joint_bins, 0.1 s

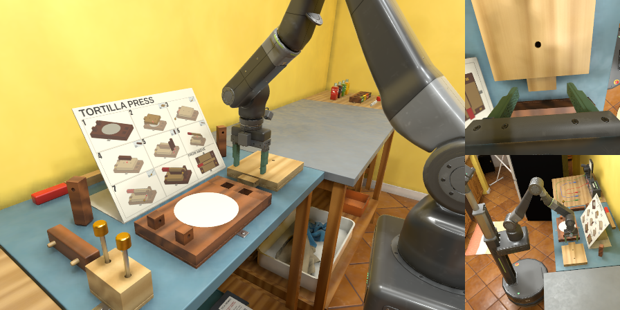R joints 16 47 86 0 47 81, 536 -201 67, 0 0 -100, -99 12 0, 84. Torso joints 503. Base. Camera 202 556 429, 43 -83 -37, -88 -47 2

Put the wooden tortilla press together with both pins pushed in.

128 132 128 128 124 128 195 128 128 128 128
